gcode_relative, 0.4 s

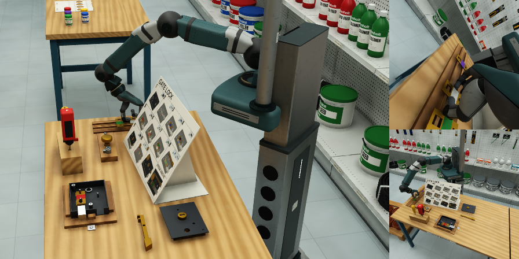R 516 166 13, -18 21 -96, -77 -64 0, 13, tips 17 26 106, 17 66 108, 6 43 68. Base. Camera -788 1656 1080, 49 -73 -48, -82 -57 3

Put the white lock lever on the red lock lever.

G91 G1 X0.2 Y0.3 Z7.8 A0.0 B0.0 C0.0 S9.2
M100 (middle) 0.0 1.1 -2.3
